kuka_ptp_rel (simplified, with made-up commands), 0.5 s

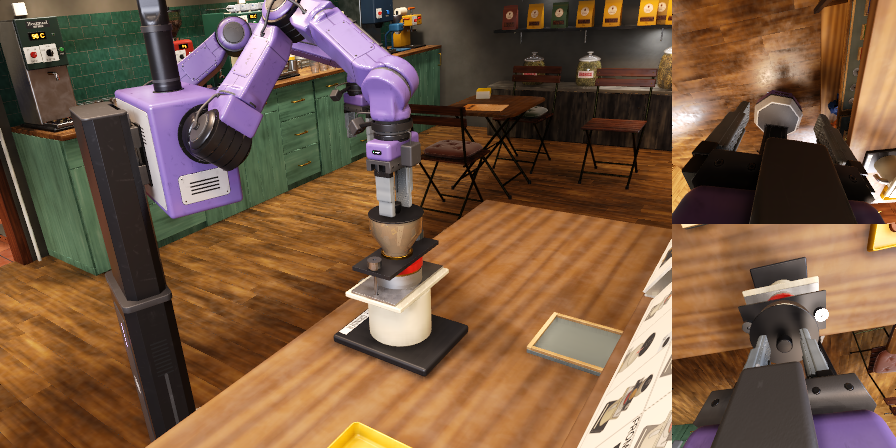R joints 141 -9 -75 119 67 -78 0, 269 -544 283, 0 0 -100, -94 -34 0, 44. L joints 130 -7 29 64 5 -82 55, 586 36 254, 0 0 -100, 0 -100 0, 94. Torso joints 775. Base. Camera -286 -1295 633, 46 80 -38, 85 -52 -8

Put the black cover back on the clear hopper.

R: PTP_REL {A1 3.59, A2 -1.99, A3 -4.44, A4 -0.22, A5 -3.02, A6 -5.26, A7 1.67}
R: GRIP(57.3)
L: PTP_REL {A1 0.22, A2 0.12, A3 0.01, A4 0.34, A5 -0.06, A6 0.18, A7 -0.05}
